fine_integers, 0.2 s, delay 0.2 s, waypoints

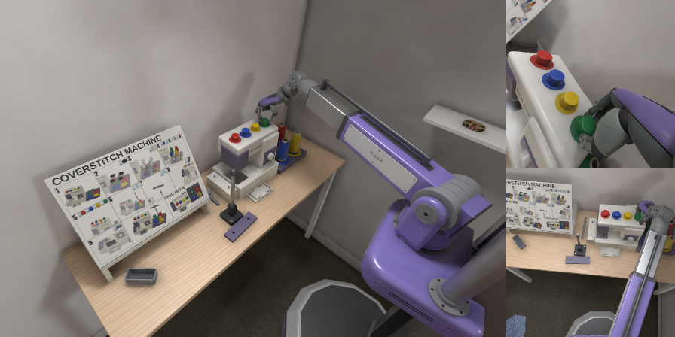R 753 -185 291, 1 0 -100, 95 32 0, 25, tips 14 27 122, 24 68 123, 6 67 123, -8 29 64, -17 31 56. Base. Camera 203 705 921, 41 -63 -66, -79 -61 8
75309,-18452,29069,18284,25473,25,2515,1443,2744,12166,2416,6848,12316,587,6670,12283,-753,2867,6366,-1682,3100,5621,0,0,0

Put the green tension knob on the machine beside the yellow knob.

75309,-18520,28861,18288,25481,9,2423,1471,2689,12161,2461,6892,12299,584,6682,12287,-779,2899,6225,-1682,3099,5521,9,-61,-1
